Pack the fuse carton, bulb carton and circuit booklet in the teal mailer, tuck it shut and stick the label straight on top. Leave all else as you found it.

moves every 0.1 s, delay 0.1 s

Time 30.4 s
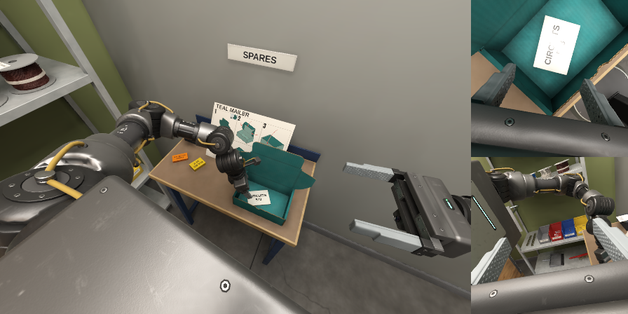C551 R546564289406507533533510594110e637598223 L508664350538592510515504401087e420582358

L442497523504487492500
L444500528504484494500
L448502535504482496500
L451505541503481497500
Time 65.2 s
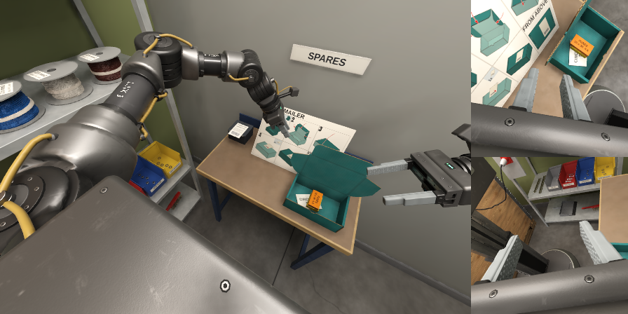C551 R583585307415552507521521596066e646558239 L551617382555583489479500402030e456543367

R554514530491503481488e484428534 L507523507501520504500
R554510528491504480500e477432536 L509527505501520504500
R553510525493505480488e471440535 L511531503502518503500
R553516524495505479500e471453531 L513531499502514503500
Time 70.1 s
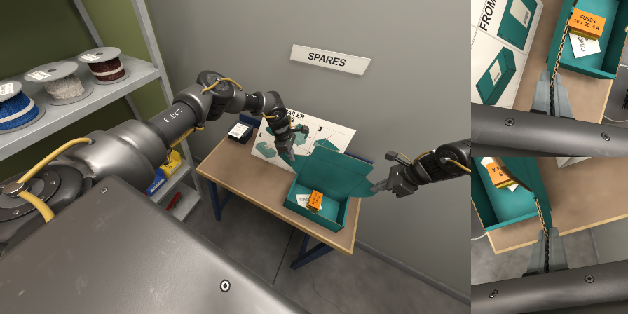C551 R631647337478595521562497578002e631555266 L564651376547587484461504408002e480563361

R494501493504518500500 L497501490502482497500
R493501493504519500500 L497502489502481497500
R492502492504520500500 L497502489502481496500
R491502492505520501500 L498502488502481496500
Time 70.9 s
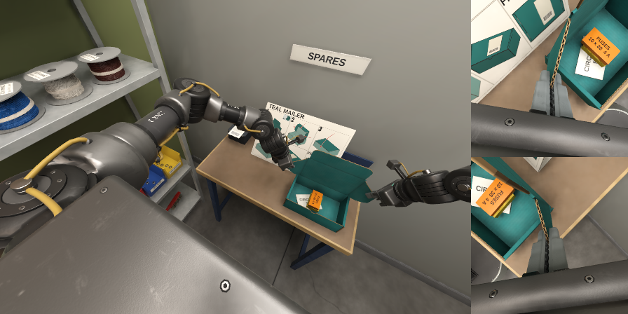C551 R625648331496592540593489536002e641559248 L562652367555581517513512402003e466570364

R489503494506521502500 L501503488502479495500
R489503495506521502500 L502504488501479494500
R489503496506521502500 L503504488501479494500
R489503497506521502500 L503504489501479494500
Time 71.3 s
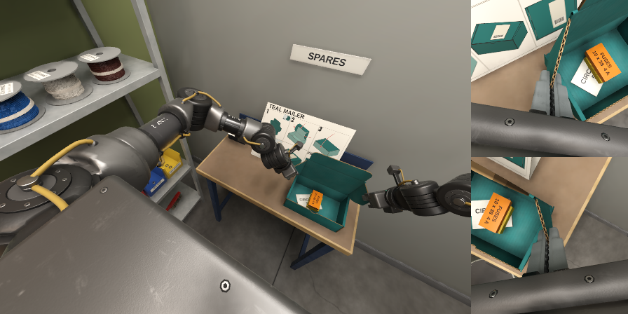C551 R621649329507588546599488507002e642563246 L562653363554577534541512409003e468576362

R490503498505521503500 L504503489500479495500
R490502500504520504500 L505502491499480495500
R491501501503519504500 L506501492498481496500
R492501502503519504500 L506501493498481496500
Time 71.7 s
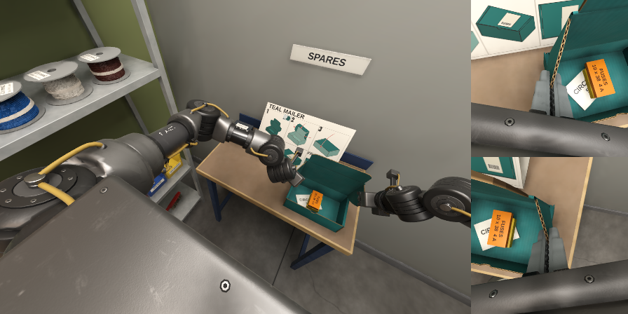C551 R617650328517586548598492479002e640567248 L564654359548574548564508424003e475583357

R492501502503518504500 L506501494498482496500
R492501503502517504500 L506501494498482497500e524518482
R493500503502516504500 L507500495498483497500
R494500503502516503500 L507500495498484497500
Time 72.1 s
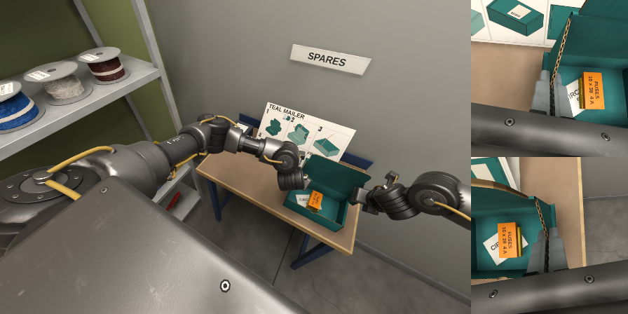C551 R615650329524586545590498457002e637569253 L566654357539573556581502441003e484590351

R494501503502515503500 L507500496498485497500
R494502501503511502500 L504502496501489497500
R495505497504505500500 L500504495506495496500
R494509492505499497500 L497508493511500494500
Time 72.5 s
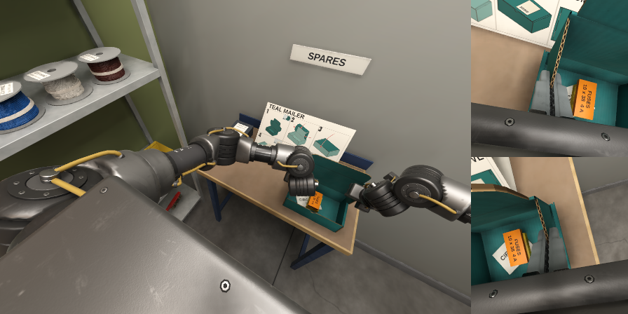C551 R613650330529584545583502444002e634571256 L568655355533571563589499454003e489596345

R494512488506497496500 L495511492514503493500
R493515487506496496500 L494514491516504492500
R494517487506496496500 L493516492516504493500
R495517489505497496500 L494516493515503493500
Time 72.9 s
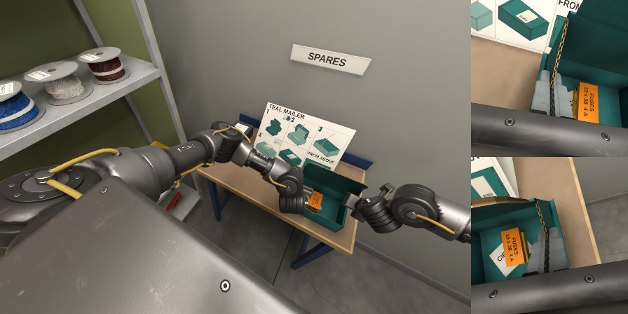C551 R611655326533577555585502447002e637577250 L566659352543552574587499451003e492590347

R496516490504497496500 L496514495512502495500
R497512493502498497500 L497511497509501497500
L499506499504501499500
hold
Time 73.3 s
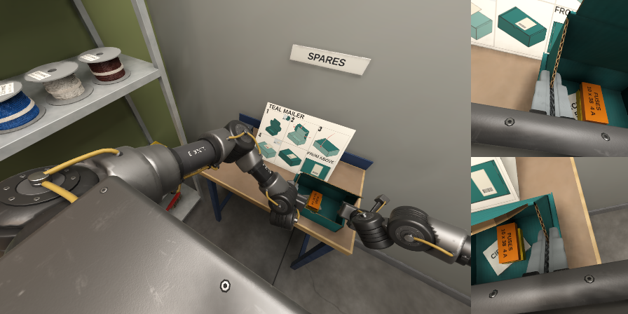C551 R610659323535572560586500449002e637580247 L564662351547538580586500449002e498589343

hold
hold
R500503500499500500515
hold
hold
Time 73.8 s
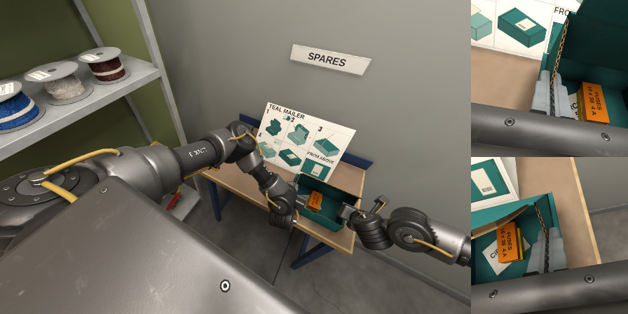C551 R610659323535572560586500449002e637580247 L564662351547538579586500449002e499589343

hold
hold
hold
R498495496
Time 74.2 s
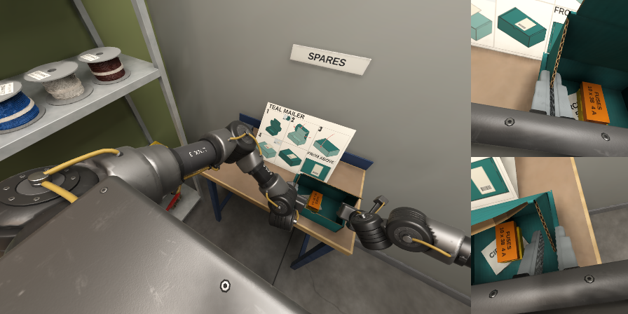C551 R610659323535573559586500449017e637580247 L564662351547538579586501449002e499589343

R494487490
R490478481499498500500e504493497
R487471473498494500500e506488495
R489473471497489499500
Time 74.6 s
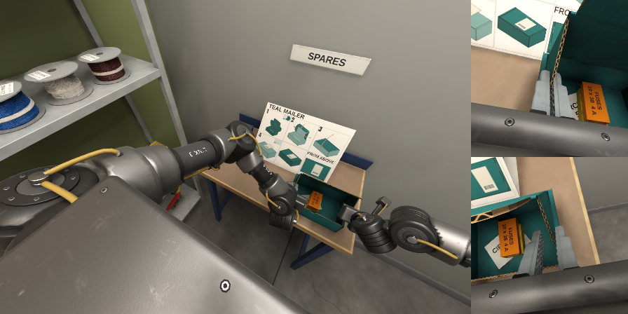C551 R607654318534573559587500450017e639578246 L564662351547538579586500449002e499589343

R494483473496485498500
R499495477495482497505
R501502482495480497500
R500502487496479497512
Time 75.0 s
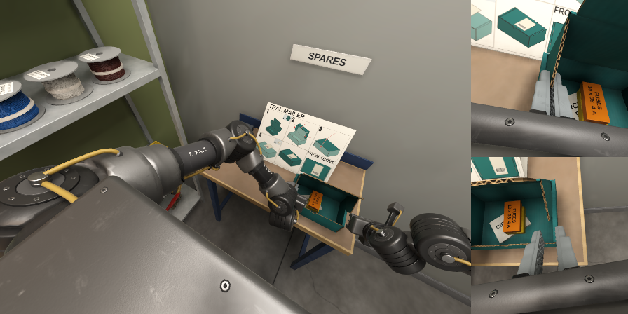C551 R605648308524576561595495469020e645574234 L564662351547538579586500448002e499589343

R497500491496480496500
R491496495496480495508
R485490499497480494500
R477483505497480494507
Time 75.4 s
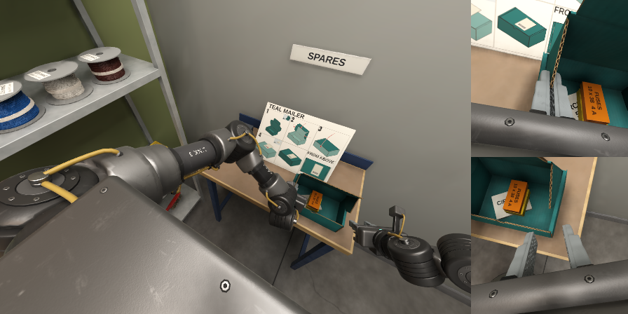C551 R602647305512578561599488495037e647572227 L564662351547538579586500449002e498589343

R471475510498481493500
R467468517498481493506
R465464523498482493500e485463553
R466462530498482494507e484461551
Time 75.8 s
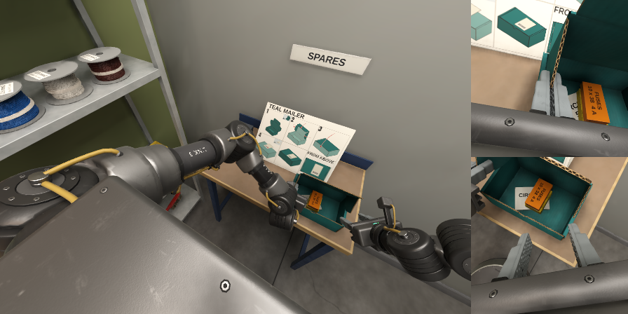C551 R592637309503579562596480521050e644563241 L564662351547538579586501449002e498589343

R468462535498482495500e483461545
R474466540498482496507
R479469544498481497500
R485475547498480497504
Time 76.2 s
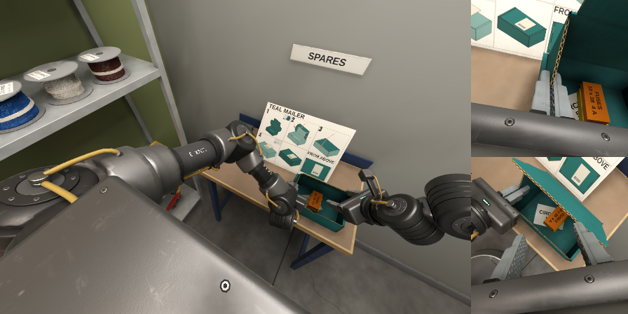C551 R580624322495580559586474543064e638551256 L564662351547538579586501448002e499589343

R491481547499479497500
R497489546500480497500
R500496544500480498500
R501505539500480498500
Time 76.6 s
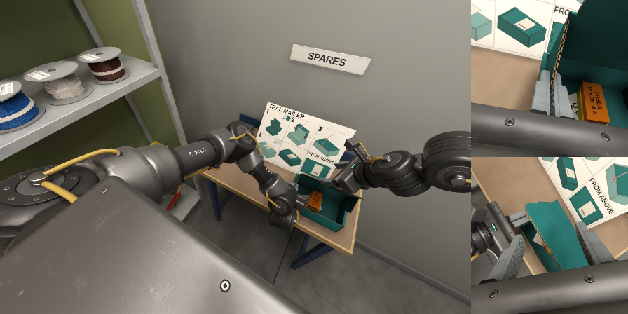C551 R577617340482582555571472565068e633548262 L564662351547538579586501448002e499589343

R500516531500480498500
R499525520500483498500
R498527509500488499500
R496524498500493499500
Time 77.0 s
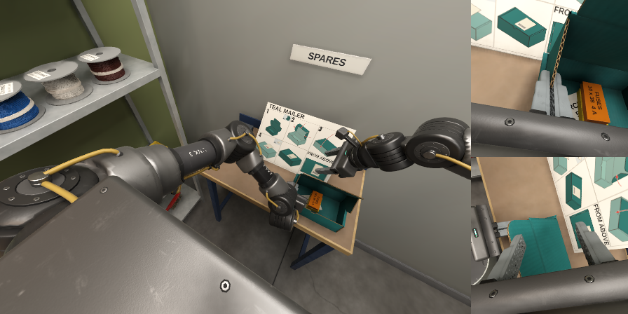C551 R577624351472583548552471580068e629553267 L564662351547538579586501448002e498589343

R494518490
R494512489
hold
hold
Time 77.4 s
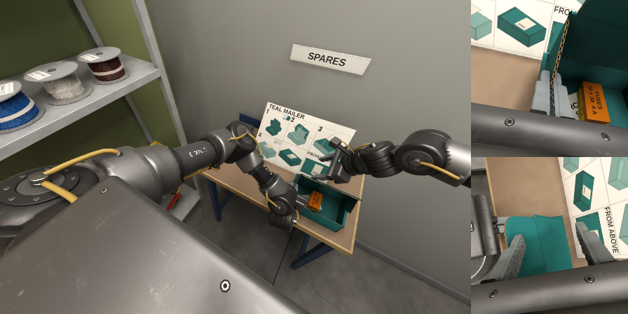C551 R575630348470583547548470582067e630556266 L564663351548538579586501448003e499589343

hold
R497508494498500501500
R494514490496500503500
R493521488494500503500
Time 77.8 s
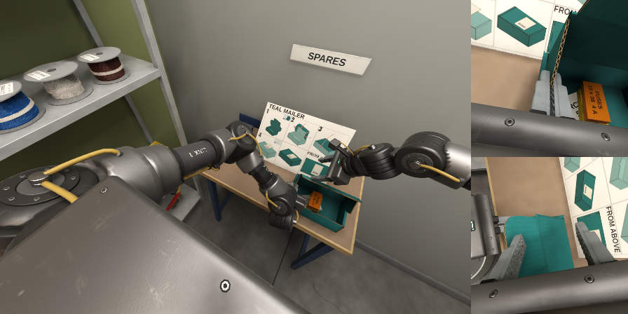C551 R574631347470583547549472582067e630557266 L564663351548538579586501448003e499589342

R494523490494500503500
R496526493494500503500
R497527495494500503500
R499527498494500503500
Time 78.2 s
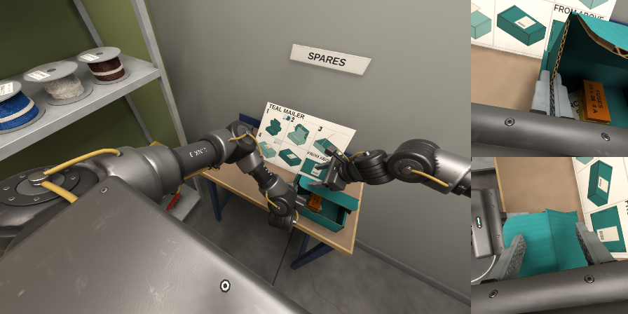C551 R573639345466585541550480584067e628562267 L564663351548539579585500448003e499589342

R500525500494500503500
R502523502494500503500
R503520503494500503500
R502514503496500502500
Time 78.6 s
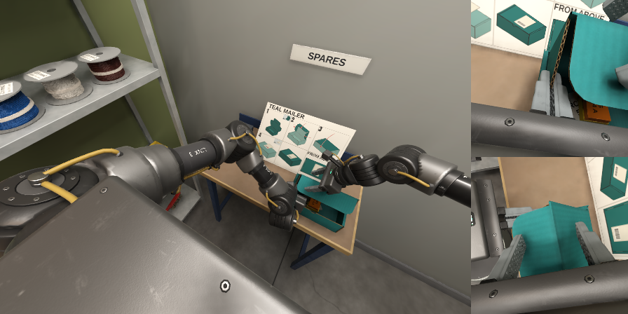C551 R573647345462586534551488585068e625566269 L564663351547540579586501448002e498589343

R501507501497500501500
R498498496493500503500
R496490492487500507500
R495485492483500510500
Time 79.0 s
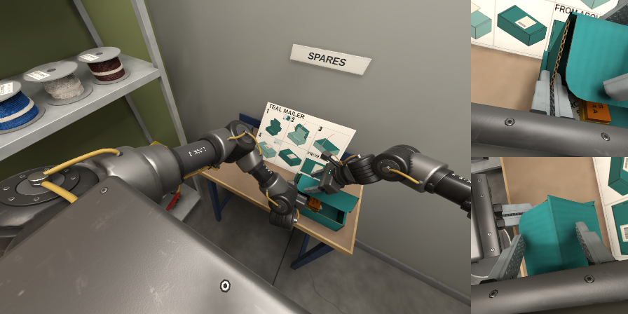C551 R573649345458587527551497586069e623566272 L564663351547540579586501449002e498589343

R496485493483500510500 L500500499500500499515
R497490496488500507500
hold
hold
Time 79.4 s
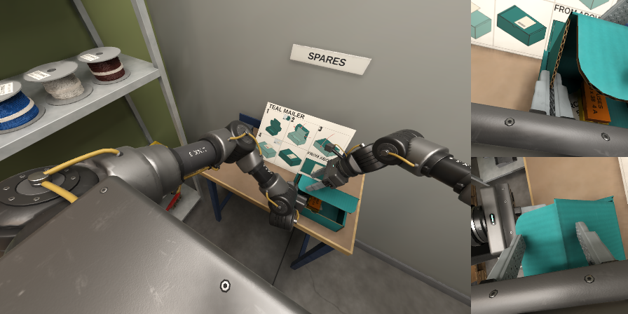C551 R571644342448585511550519585068e618563276 L564663351547539579586500449016e498589343

L499499498
L494495490
R500500500 L488491481
L484488475
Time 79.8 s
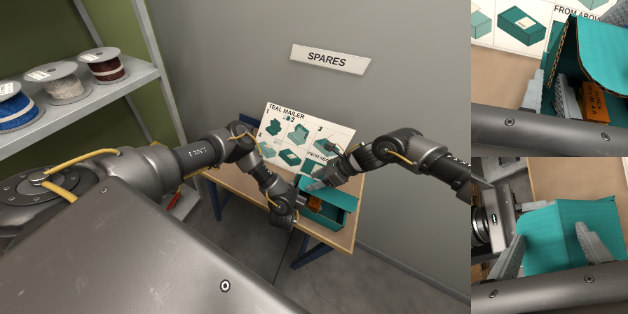C551 R571644343448585511550520584068e618563276 L563662349547539579586500449017e495591343

L483488476500500500505
L482492484500500501500
L480498495498501502522
L478505505495501503500
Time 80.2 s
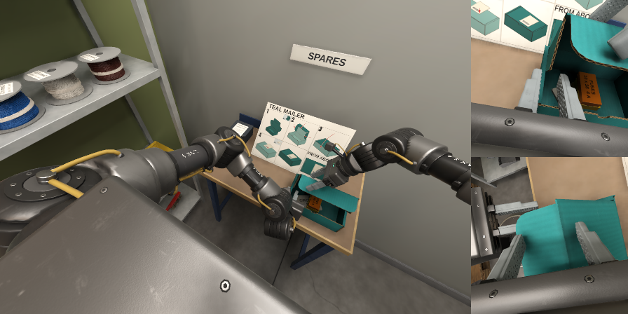C551 R571644343448585511550520584068e618563277 L557658341547540579586500449029e488597345

L477510512493502504524
L481515516492502506500
L487517518491503506516
L496516517491502506500
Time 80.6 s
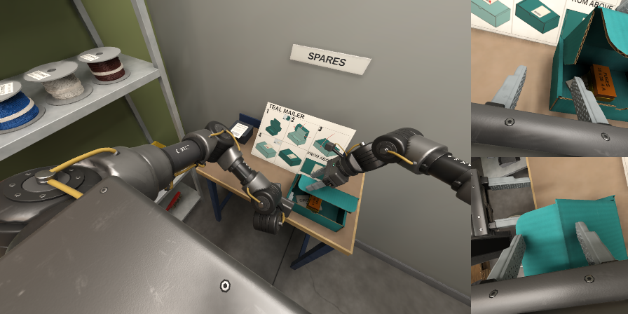C551 R571643342448585511550520584068e618563276 L549662345546550573584501446067e482592351

L501514515492502505500
L502510509
hold
L500501500499500501500
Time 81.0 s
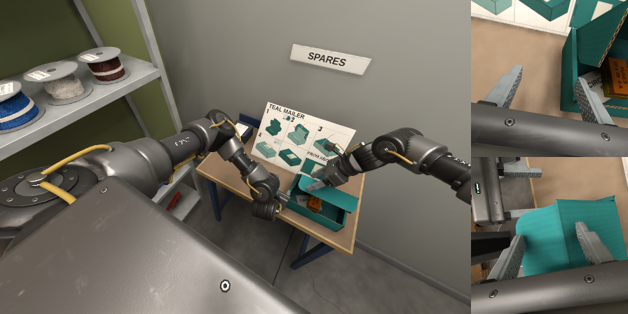C551 R571644343448585511550520584068e618563276 L548667350545558568583500444070e484586353

hold
hold
hold
L501505500
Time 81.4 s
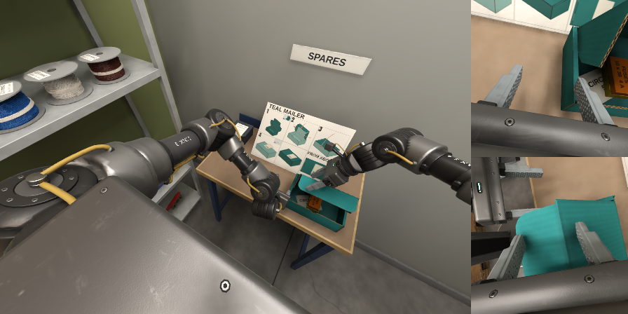C551 R571644343448585511550520584068e618563276 L549667350545559567583501444070e484586353

L501510501500499500500
L501513500
R500501499501500499500 L500513500
R499504497504500498500
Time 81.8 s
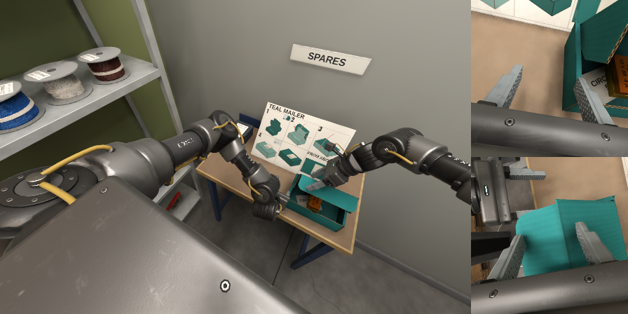C551 R571644343449585511550519584068e619563276 L549671351544558568584500445070e487586351

R497507495507499496500 L500506500
R497510493509499495500
R497510494510499494500
R498511495510500494500
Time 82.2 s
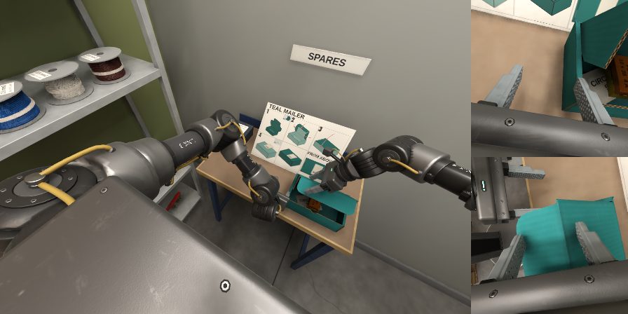C551 R570646340454586520550507586068e624565272 L549671351545558568584499445070e488586351

R498511496511500494500e511505488
R498511497511500494500e509506489 L500505500500500502500
R499511498512500493500
R502513502512500493500
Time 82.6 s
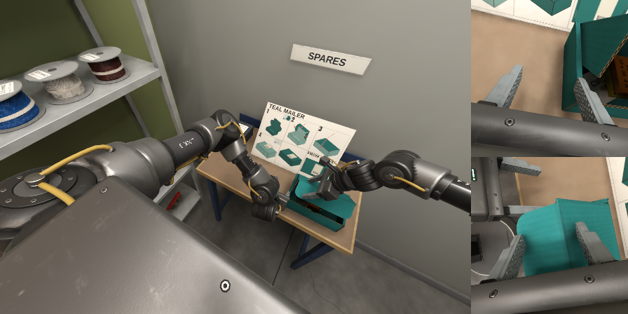C551 R569650339461586533550490586068e627568267 L549671351545558568584499445070e488586351

R505515507512500493500
R507516511
R509517514
R509518515498500501500
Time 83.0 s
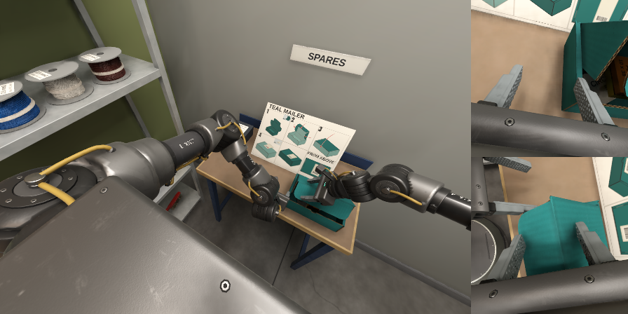C550 R571655342466584542549478584068e627572266 L549671351545557568584499445070e488586352

R508519513496500502500
R506519509499500500500
R503520504503500497500
R500519499506500496500
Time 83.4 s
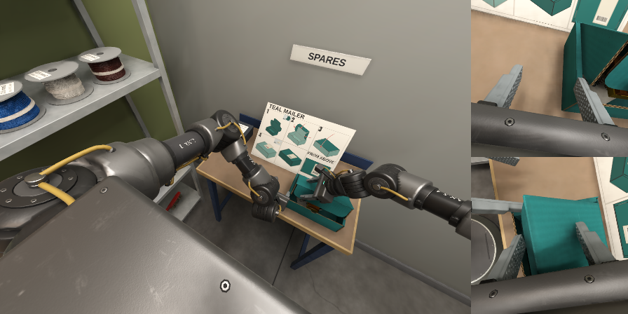C551 R573662345466585541549479585069e624576268 L549671351545558568584499446070e488586351

R499518496506500497507
R498515496501500499500
R499513497496500502500
R499508497493500503500
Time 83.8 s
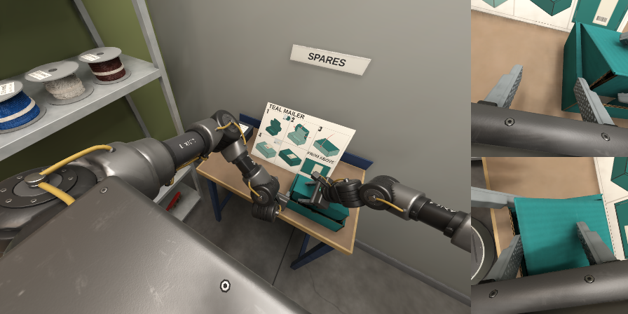C550 R572667344468584544548474584077e624580267 L549671351545557568584499446070e488586352

R498505494
R497503483500500500500
R495504470504500498500 L500504500
R496508472504500497500 L499498500
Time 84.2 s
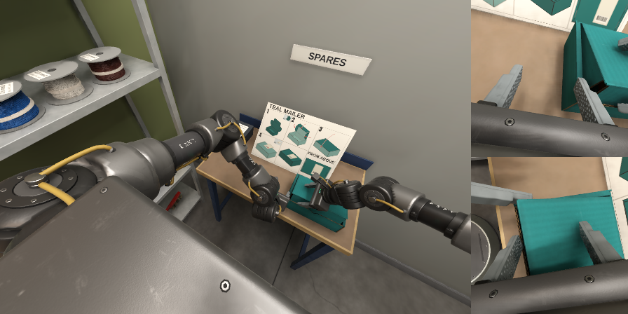C551 R571668338468584545548474584076e627581262 L549671350545558568584499445070e488586351

R497512484503500498500 L498491500
R498515495502500499500 L494484500
R498516498501500499500 L490479501
R498514498 L488479499
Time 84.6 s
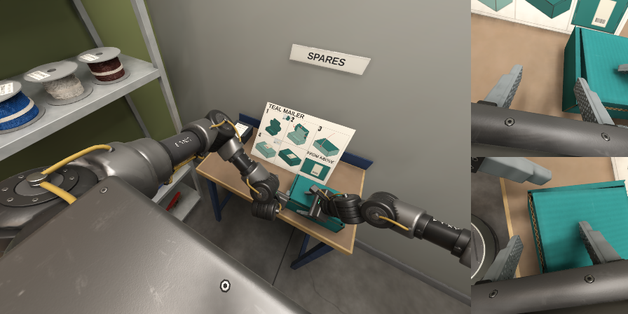C551 R570672334470582548548469582076e627585259 L547666350544559568584500445070e481588353

R499511498 L489482497
R499508499 L493489497
L497495499
hold
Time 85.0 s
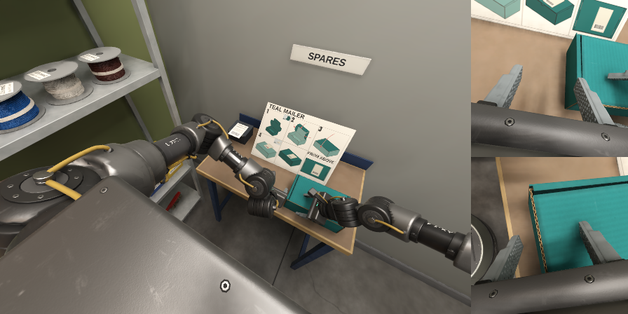C551 R570675334470582549547469582076e627586259 L544661350544559568584501445070e474591355

hold
hold
hold
R500491500 L497498511497498499500
R502478499499501502490 L494495524494496497500
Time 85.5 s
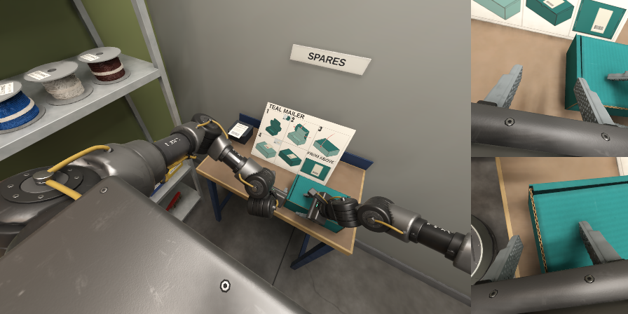C551 R570675334470582549547468582076e627586259 L544661350544559568584500445070e473591355

R513464499498505505500 L491493537490493494500
R524460495497508508462 L488492541487492492500
R537462493496512511500 L487492541486490490500e479456519
R543469491496513514460 L487492538485490490497e472468514
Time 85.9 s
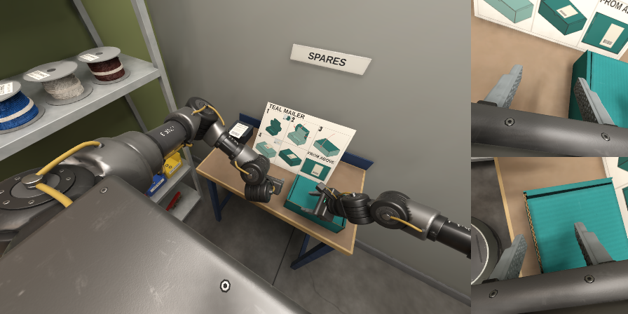C551 R576662333468581549555474579050e635578252 L540658363543564564588487454070e468574362

R545473491497514515467 L486495535485489489500e466480511
R545475493498514515471 L484496535486489489500e463487508
R542476494499514514500 L481498535486489488500e461490506
R538478494500513514500 L479499535486489488500e461493504
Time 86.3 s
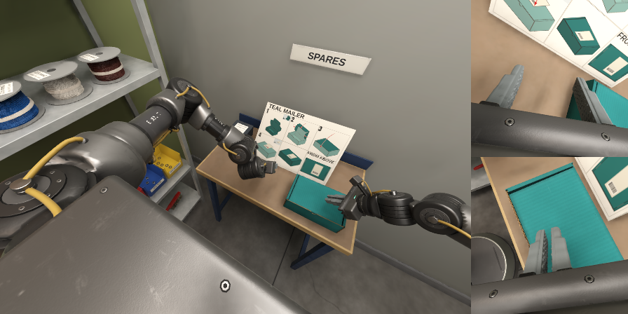C551 R593652330462577552573490568000e643573239 L535656377544569557590467472067e454568366

R532482494501511511500 L476501536487489488500e459497502
R525486496501508508500 L474502536487489488496
R515492498 L471505537487488488500
L468506539488488487500
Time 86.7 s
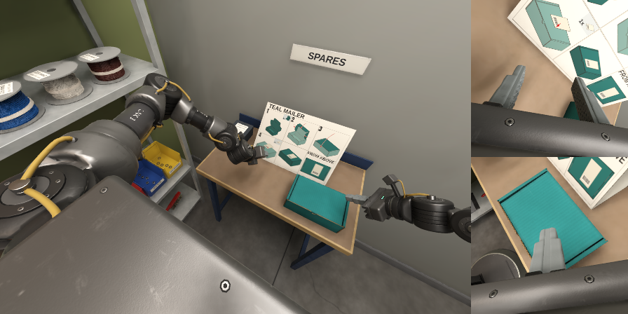C551 R605645328460571558582500558000e646572231 L526657391547572551586449492063e439567366

L464508540488488487500
R499500500 L461507540488488487497
L461503539489488487500e469502493
L460499538489488487500e471499493
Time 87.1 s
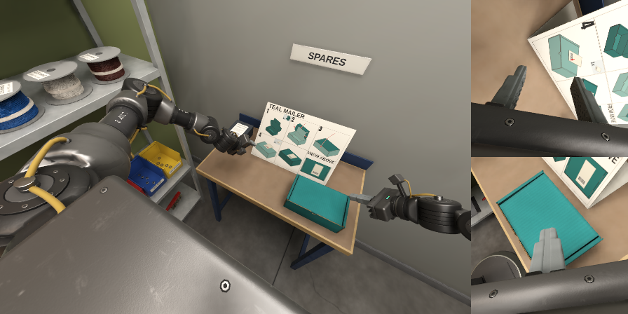C551 R605644328459571558582500558000e646571230 L512659405551572547575436515060e426570363

L460492538489488487500
L459486537488488487500
L460481535489489487500
L463478534489489487500
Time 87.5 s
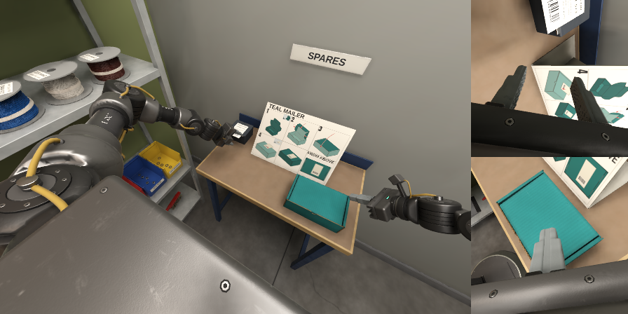C551 R605644328459571558582500558000e646571231 L497656420556569545560428536060e415568361

L470481534489489487500
L481488532490490487500
L493501526492492489500
L503510519495494493500
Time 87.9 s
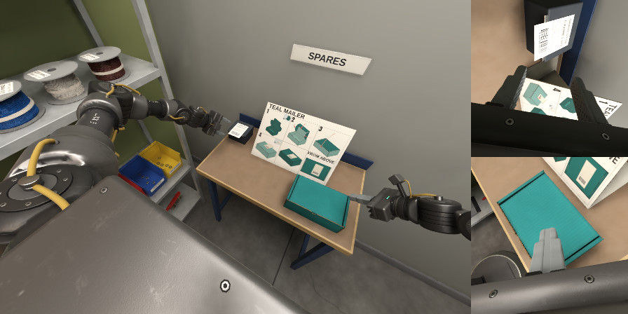C551 R605644328460571558582500558000e646572231 L487650433562565544541426553060e413570360

L506510510498497497500
L503505504
L500500500
L499499499500500500500
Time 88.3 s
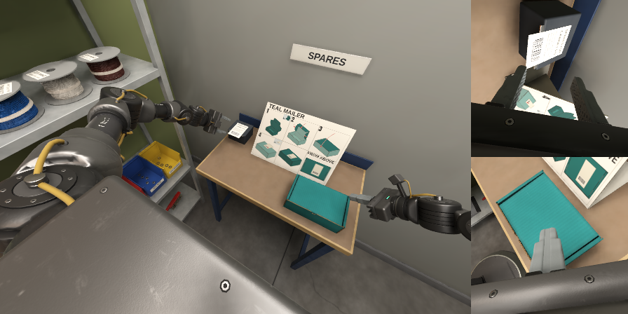C551 R605644328459571558582500558000e646571230 L488653436563564544535426557060e416573360

hold
L500500500
L503505502
L506514505
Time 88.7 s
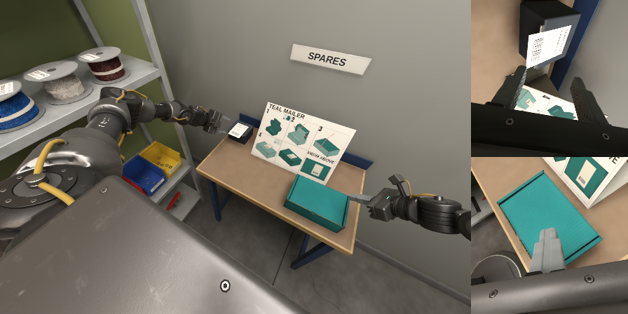C551 R605644328460571558582500558000e646572231 L488653436563564544535426557060e417573360

L510522509
L513528512
L514526512
L513522510
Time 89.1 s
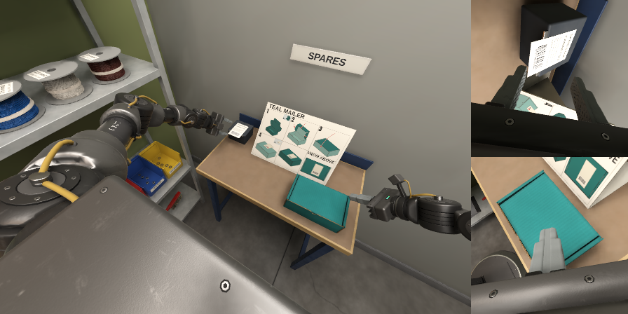C551 R605644328460571558582500558000e646572231 L492661440563564544535426557060e428582361

L511516509
L511514508
L509510507
hold
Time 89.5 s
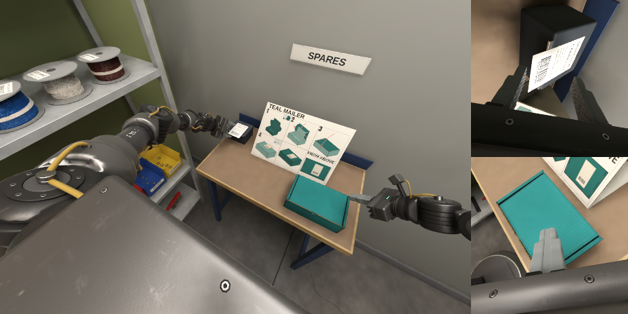C551 R605644328460571558582500558000e646572231 L496667443563564544535426557060e439589360

hold
hold
L499499500500500500496
hold
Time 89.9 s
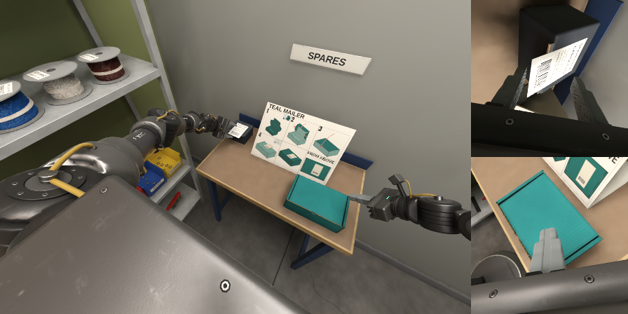C551 R605644328459571558582500558000e646571231 L497668444563564544535426557060e440589359

hold
L501500500500500500496
hold
L500500499500500500496
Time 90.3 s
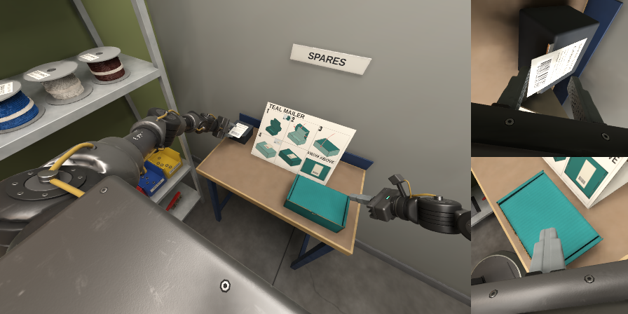C551 R605644328459571558582500558000e646572231 L497668444563564544535426557052e441589359

hold
L500499500500500500496
hold
L501499501500500500496
